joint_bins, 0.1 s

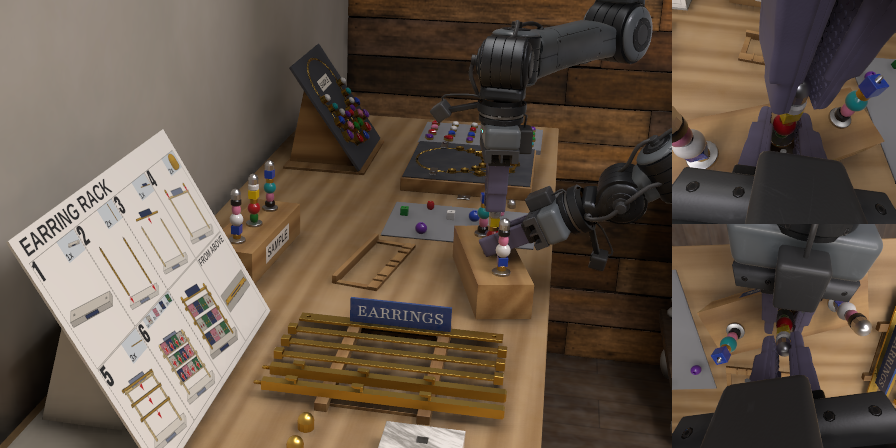R joints -3 -1 -50 96 -27 -97 -105, 248 77 140, 0 0 -100, -3 100 0, 15. L joints -44 1 -19 96 4 7 -11, 247 77 75, 83 -26 -50, -30 -95 0, 26. Torso joints 700. Base. Camera 364 1515 655, 8 -93 -36, -100 -9 1

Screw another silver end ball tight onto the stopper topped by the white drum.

128 130 123 130 145 128 157 0 128 128 128 128 128 128 128 0 128 128 128 128
